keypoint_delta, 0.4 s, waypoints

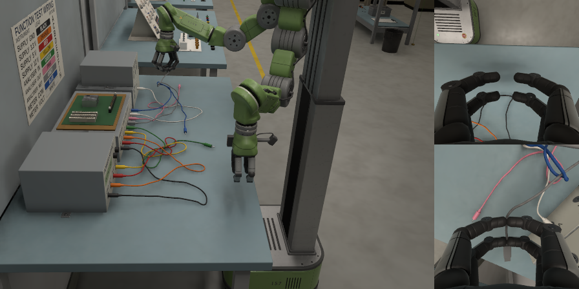R -199 679 1864, -4 100 -5, -75 -6 -66, 0, tips 19 -6 131, 18 8 130, -18 7 128, -18 -8 129. L 104 695 1053, 0 100 0, 6 0 -100, 20, tips 18 18 131, 18 -18 130, -18 -19 130, -18 18 131. Base. Camera 781, 2 49 87, 100 -5 0

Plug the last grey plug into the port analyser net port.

R495479490497500493514499482t500521482i500470473m500473478r500528476 L500500500t500500500i500500500m500500500r500500500 B500500500
